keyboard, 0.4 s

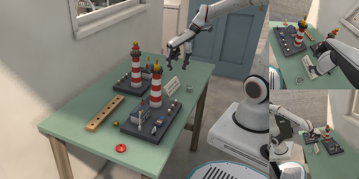R 216 508 1079, 0 99 -13, -100 -1 -8, 29, tips 21 31 177, 22 102 179, 9 62 105, -14 57 94, -31 55 84. Base. Camera 666, -1 51 86, 100 2 0

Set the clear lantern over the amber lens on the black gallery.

> d64 f60 w3 i1 q4 j1 x1
